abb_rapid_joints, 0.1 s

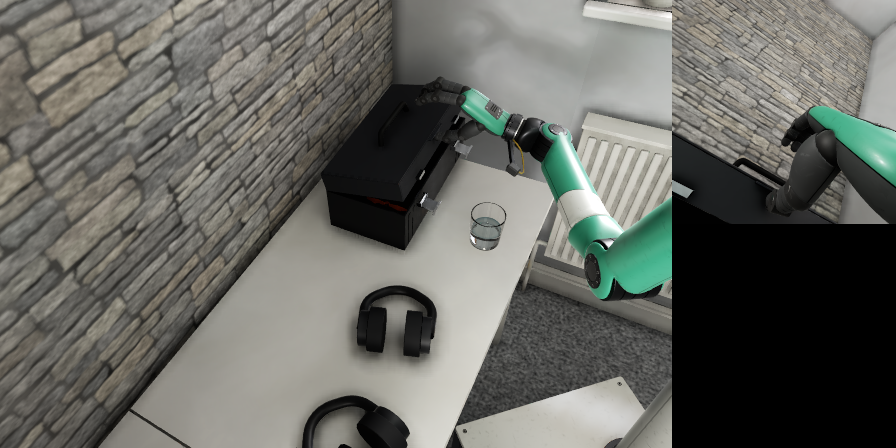R joints 102 15 76 103 -59 -96, 175 -671 261, 65 -63 -43, 31 -30 90, 82, tips 21 3 153, 30 106 155, 6 106 154. Camera 590 283 1035, -11 -67 -74, -96 25 -9
MoveAbsJ [102.4,15.2,75.6,103.0,-59.2,-96.2], vmax, fine, tool0;
g_MoveTo 81.9;
Set_thumb [21.0,3.4,152.7];
Set_index [29.8,105.7,155.0];
Set_middle [5.9,105.7,154.5];

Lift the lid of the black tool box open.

MoveAbsJ [102.7,14.9,76.5,103.0,-59.3,-95.7], vmax, fine, tool0;
g_MoveTo 68.8;
Set_thumb [22.0,17.4,152.7];
Set_index [29.7,105.8,155.0];
Set_middle [5.9,105.4,154.5];
